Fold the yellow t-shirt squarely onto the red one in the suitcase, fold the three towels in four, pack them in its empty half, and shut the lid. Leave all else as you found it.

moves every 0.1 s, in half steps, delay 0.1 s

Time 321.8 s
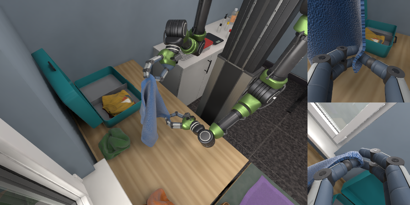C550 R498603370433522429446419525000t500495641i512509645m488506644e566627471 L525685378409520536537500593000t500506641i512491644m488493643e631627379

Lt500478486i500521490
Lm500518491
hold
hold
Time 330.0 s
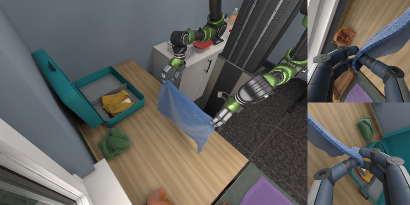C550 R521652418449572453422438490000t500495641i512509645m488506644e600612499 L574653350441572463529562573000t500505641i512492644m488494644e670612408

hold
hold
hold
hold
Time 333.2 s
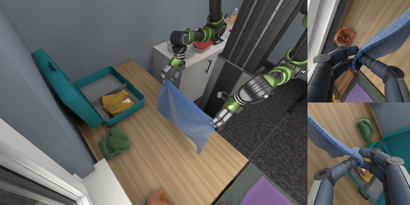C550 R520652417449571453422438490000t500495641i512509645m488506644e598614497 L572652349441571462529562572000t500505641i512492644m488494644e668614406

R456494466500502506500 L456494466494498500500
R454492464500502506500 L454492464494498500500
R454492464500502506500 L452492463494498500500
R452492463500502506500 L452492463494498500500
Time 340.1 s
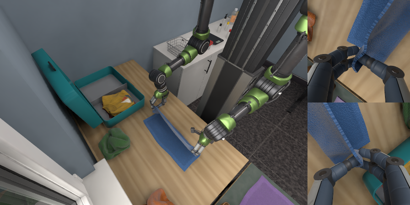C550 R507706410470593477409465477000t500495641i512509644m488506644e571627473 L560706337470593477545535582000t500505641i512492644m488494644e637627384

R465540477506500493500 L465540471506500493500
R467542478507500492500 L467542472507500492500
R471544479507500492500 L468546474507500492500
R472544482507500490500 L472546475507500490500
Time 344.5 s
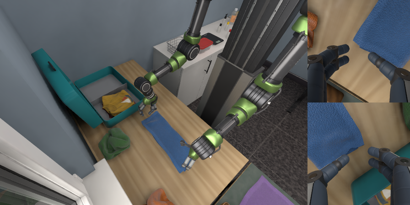C550 R494710404479596483406475475034t500474646i512525647m488525647e555627460 L551710325478596483548525584034t500526646i512475647m488475646e620626371

hold
hold
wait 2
R501498502 L503498503
hold
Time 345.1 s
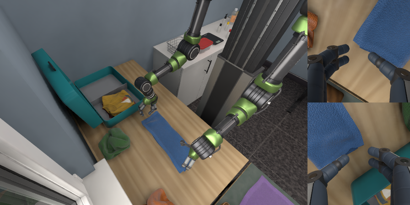C550 R494710404478596483407474475034t500474646i512525647m488525647e555627460 L551710325478596483548525584034t500526646i512475647m488475646e620627371

hold
hold
R508508500502498499500 L502508507502502499500
R515516500504496495500t500501500i500499500m500499500 L504516514504504495500t500499500i500501500
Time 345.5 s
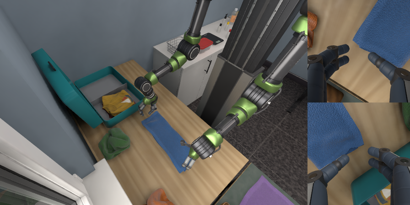C550 R494710404478596483407475475034t500474646i512525647m488525647e555627460 L551710326478596483548525584034t500526646i512475647m488475646e620627371

R523526498509492492500 L504526522505508491500m500501500
R526530497510490488500 L505532526508510488500m500501500
R530536496512488487500t500501500m500499500 L506536531508512486500i500501500
R530538496512488487500t500501500i500499500 L506538531509512484500t500499500
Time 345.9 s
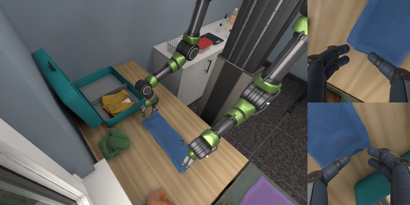C550 R498715404484598487407481469032t500475646i512524647m488524647e552626458 L552715329483598488553519582032t500525646i512476647m488476646e617626369

R530542498514488487500m500499500 L506540531509512484500t500496499i500503500m500502500
R525542499514488487500 L507542527511512482500t500499500i500501500m500501500
R521544500513492485500 L507544521511508484500
R515542500511496484500 L506544516511506484500
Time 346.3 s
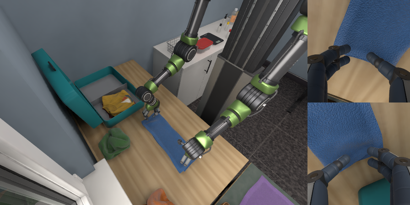C550 R502722404492599494408490462031t500476646i512523647m488523646e547625452 L553722334492599494560510580029t500523645i512477647m488477646e610625366

R510540501510498486500 L504540509510502488500
R508534502507500490500 L503534505509500490500
R507524504 L505522504
R507512504 L507512504
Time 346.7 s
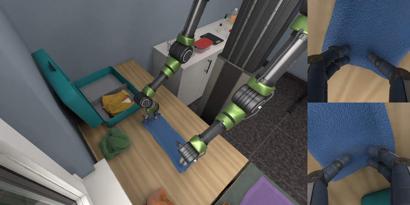C550 R503728404499600499408498462031t500476646i512523647m488523646e541623446 L553728335498600499561502579029t500524646i512477647m488477646e603622361

R508502507 L510502507
R512500510 L514500510
R514500510 L514500510t500501500
R514500510 L512500510
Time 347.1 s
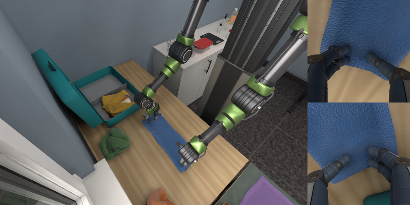C550 R505728405499600498408498462030t500476646i512523647m488523646e542623447 L555728336498600499561502579029t500523645i512477647m488477646e604622361

R512500510 L512500510
R512500510 L514500510
R512500510 L512500510
R510498507 L510498507
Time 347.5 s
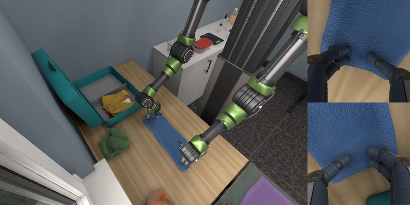C550 R506728406499600499408498462030t500476646i512523647m488523646e544624449 L556728337498600499561502579030t500524645i512477647m488477646e606623363

R507488506 L507490504
R503478505m500499500 L506478502m500500501
R499468504499500504500 L504468499497500503500t500501500
R496460505496500507500 L504458495494500507500
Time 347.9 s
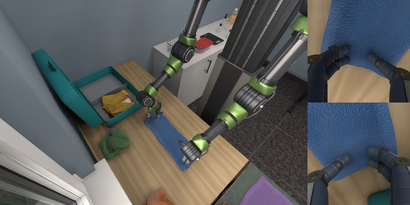C550 R507726407499600498408498462030t500476646i512523647m488523646e546625451 L557726337498600499561502579030t500524645i512477647m488477647e609624365

R496456507493500510500 L506456493491500510500
R495454509490500514500 L507454492490500514500m500500499
R495458509490500514500m500501500 L508458494490500512500
R494464507490500512500 L506464493491500510500
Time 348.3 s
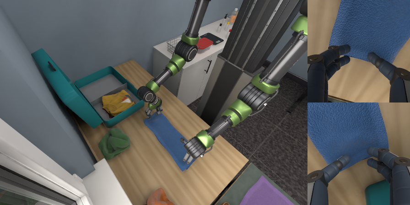C550 R506719408492600494408490462030t500476646i512523647m488522646e553626457 L558719336492600494560509579031t500525645i512477647m488477647e617626370

R494476505 L504476495494500507500
R497486503
Lt500499500
hold
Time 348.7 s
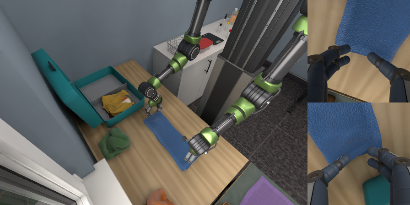C550 R505716408489599491408487462030t500476646i512523647m488523646e555627460 L558716335489599492560513579031t500525645i512477647m488477646e619627371

hold
hold
R512492487498506499500 L507490496498500501500
R523486471496514501500t500499500i500501500 L512480489494500505500
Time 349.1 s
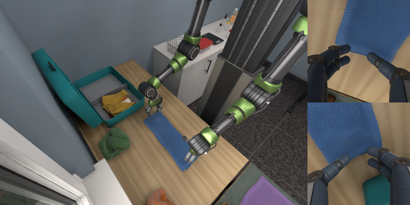C550 R505716408489599491408487463030t500476646i512523647m488523646e555627460 L558716335489599492560513579030t500524645i512477647m488477646e620627372

R536476454494526500500 L518470482491498508500
R545470446492536500500m500501500 L521464479490498512500
R551466438490542499500t500499500 L526460476488496513500
R554464435490544499500i500501500 L527456472488496513500
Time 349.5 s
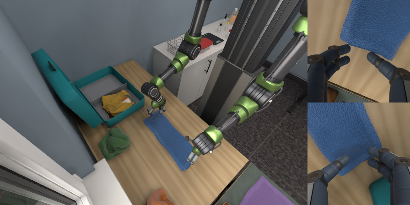C550 R511712400487599490403485479032t500475646i512524647m488524647e558627461 L561711332484598487558520579030t500524645i512477647m488477646e625627375

R555464431487544501500m500501500 L527456470486496513500
R556462429487544501500t500499500i500501500m500501500 L525454470486496513500
R556462429487544501500 L525454472486496513500
R558462429488544499500t500499500i500501500m500501500 L525454472486496513500
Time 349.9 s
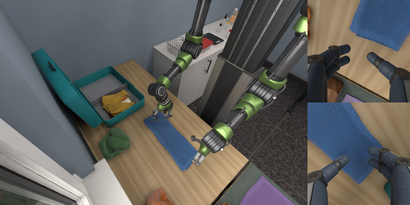C550 R520706388484598487401484504034t500474646i512525647m488525647e561627464 L564704327477595479555530578030t500524645i512477647m488477646e631627380

R558464429488544499500m500501500 L527456472486496513500
R560466428488544499500t500499500i500502500m500502500 L527456470486496513500
R561472424491544495500i500501500 L526458468486498513500
R562476422494542492500t500498500i500501500 L524458467487498511500
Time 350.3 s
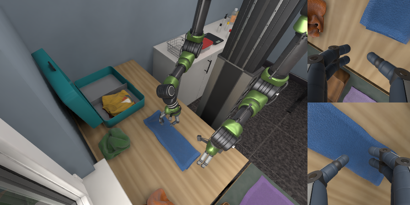C550 R529701377481597486405486529036t500473646i512526647m488526647e562627465 L568697322471592472551539577030t500524645i512477647m488477646e636627385

R563480418499542489500 L525460465487498509500
R564484414499540487500i500501500m500501500 L525462465487496509500
R566486415500540485500 L525462465487496509500
R566486415500540485500t500499500i500502500m500501500 L525462465487496509500
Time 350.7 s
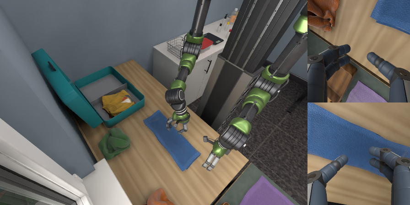C550 R539698363484598490413491549039t500472646i512527647m488527647e560627458 L572691316467588466548547574030t500524645i512477647m488477646e637626388

R568486416499540487500m500501500 L523462465487498509500
R568486416501540488500m500501500 L522462467487498509500
R565488419501540488500m500501500 L522464467488498507500
R560488424501540488500 L522466469488496507500
